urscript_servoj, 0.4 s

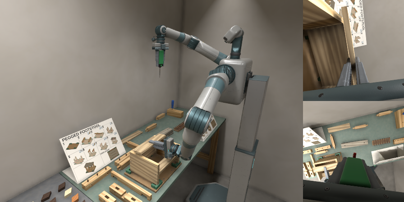R joints 119 -7 -88 61 116 -102 93, 574 153 675, 0 0 -100, -36 -93 0, 42. L joints 156 105 130 110 -86 -67 -124, 396 505 195, 99 0 -11, 11 0 99, 11. Torso joints 931. Base. Camera -213 1335 823, 56 -77 -31, -80 -59 1
servoj([2.0769, -0.1289, -1.5322, 1.0601, 2.0241, -1.7783, 1.6162]) # right
rq_move(172) # right
servoj([2.7210, 1.8354, 2.2724, 1.9140, -1.5070, -1.1708, -2.1661]) # left
rq_move(232) # left
set_torso([0.931])
set_base([0.000, 0.000, 0.0000])

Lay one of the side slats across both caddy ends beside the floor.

servoj([2.0782, -0.1291, -1.5315, 1.0592, 2.0247, -1.7795, 1.6161]) # right
rq_move(192) # right
servoj([2.7285, 1.8524, 2.2697, 1.8875, -1.5198, -1.1639, -2.1524]) # left
rq_move(255) # left
set_base([0.000, 0.000, 0.0003])
